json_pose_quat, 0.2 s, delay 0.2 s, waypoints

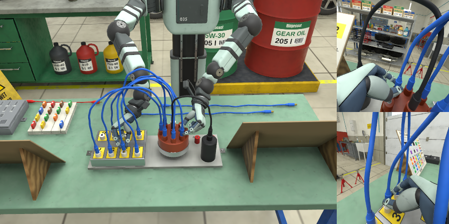R 716 -273 98, 71 14 -69, 24 -97 5, 2, tips 15 30 104, 13 51 106, 5 38 53, -9 36 47. L 688 -56 134, 42 -74 -52, -86 -51 3, 2, tips 16 -30 104, 14 -51 105, 6 -38 52, -8 -36 47. Base. Camera 1477 -87 856, -78 -2 -63, -1 100 -2
{"right": {"position": [0.716, -0.273, 0.098], "rotation": [0.027, -0.911, -0.122, -0.392], "gripper": 0.002, "thumb": [0.015, 0.030, 0.104], "index": [0.013, 0.051, 0.106], "middle": [0.005, 0.038, 0.053], "ring": [-0.009, 0.036, 0.047]}, "left": {"position": [0.688, -0.056, 0.134], "rotation": [0.253, 0.761, -0.425, 0.420], "gripper": 0.002, "thumb": [0.016, -0.030, 0.104], "index": [0.014, -0.051, 0.105], "middle": [0.006, -0.038, 0.052], "ring": [-0.008, -0.036, 0.047]}, "base": [0.000, 0.000, 0.000]}

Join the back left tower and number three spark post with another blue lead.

{"right": {"position": [0.718, -0.272, 0.091], "rotation": [0.030, -0.915, -0.121, -0.383], "gripper": 0.000, "thumb": [0.016, 0.052, 0.095], "index": [0.017, 0.027, 0.095], "ring": [-0.009, 0.035, 0.047]}, "left": {"position": [0.683, -0.058, 0.119], "rotation": [0.254, 0.766, -0.429, 0.406], "gripper": 0.000, "thumb": [0.016, -0.051, 0.095], "index": [0.017, -0.030, 0.096], "middle": [0.006, -0.038, 0.053], "ring": [-0.008, -0.035, 0.047]}}
